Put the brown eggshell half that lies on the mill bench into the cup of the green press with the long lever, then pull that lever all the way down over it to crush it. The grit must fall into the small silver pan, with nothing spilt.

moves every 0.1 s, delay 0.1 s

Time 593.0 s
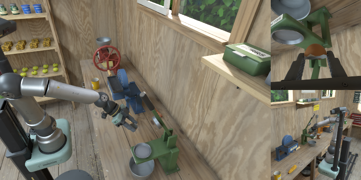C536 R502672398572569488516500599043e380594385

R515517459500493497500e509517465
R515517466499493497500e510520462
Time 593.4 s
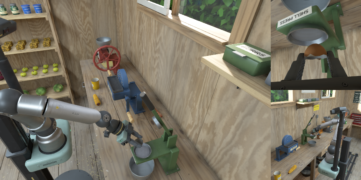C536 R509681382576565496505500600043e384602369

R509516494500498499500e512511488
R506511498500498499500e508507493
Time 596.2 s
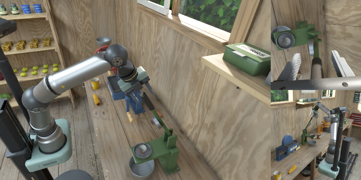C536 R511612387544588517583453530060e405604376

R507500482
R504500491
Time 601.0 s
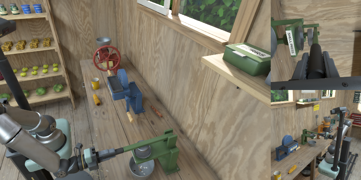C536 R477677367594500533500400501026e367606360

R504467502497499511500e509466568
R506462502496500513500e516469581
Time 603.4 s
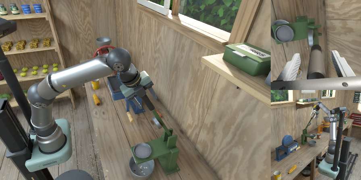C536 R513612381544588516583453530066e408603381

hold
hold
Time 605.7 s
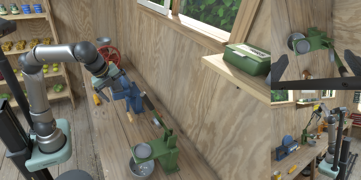C536 R484612396545588516583452530110e380590425

hold
hold
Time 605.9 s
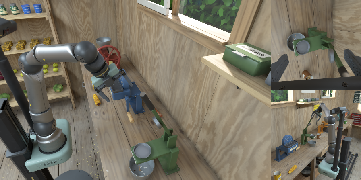C536 R484612396545588516583452530110e380590425

hold
hold
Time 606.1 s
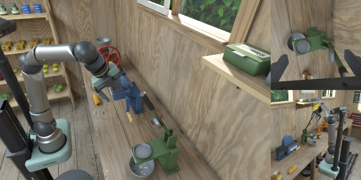C536 R484612396545588516583452530110e380590425

hold
hold
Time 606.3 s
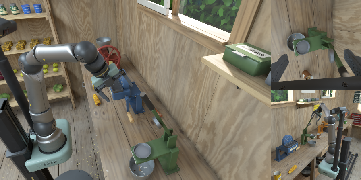C536 R484612396545588516583452530110e380590425

done
